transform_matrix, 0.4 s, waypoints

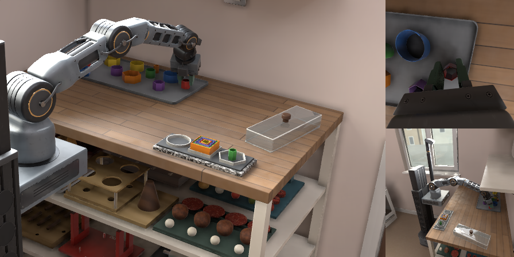R 757 -89 40, 40 12 -91, 28 -96 0, 28. Base. Camera -1087 -1094 827, 80 42 -42, 49 -87 7
matrix: 0.870 0.285 0.404 0.757 0.259 -0.959 0.119 -0.089 0.421 0.001 -0.907 0.040; gripper: 0.028
base: 0.000 0.000 0.000

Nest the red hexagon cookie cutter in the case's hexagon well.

matrix: 0.879 0.246 0.409 0.737 0.224 -0.969 0.102 -0.109 0.422 0.002 -0.907 0.085; gripper: 0.023
